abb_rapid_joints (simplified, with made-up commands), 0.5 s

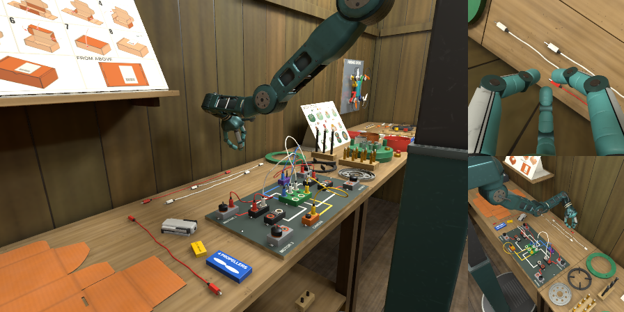R joints -5 42 51 -60 -96 -90, 598 -101 135, 0 -34 -94, 1 94 -34, 18, tips 0 -18 153, 15 9 152, -15 8 153. Torso joints 723. Base. Camera -172 689 396, 69 -68 -27, -71 -71 -3
MoveAbsJ [-4.7,42.4,50.9,-59.8,-95.9,-89.9], v10, fine, tool0;
g_MoveTo 17.9;
Set_thumb [0.0,-17.5,152.6];
Set_index [14.9,8.6,152.4];
Set_middle [-14.7,8.5,152.5];
Set_torso [722.8];
Set_base [0.0,0.0,0.0];

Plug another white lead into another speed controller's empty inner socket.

MoveAbsJ [-4.7,42.3,52.0,-59.8,-96.4,-90.8], v100, fine, tool0;
g_MoveTo 17.6;
Set_index [15.0,8.2,152.4];
Set_middle [-14.5,8.5,152.5];
Set_torso [673.0];
Set_base [0.1,0.0,0.0];
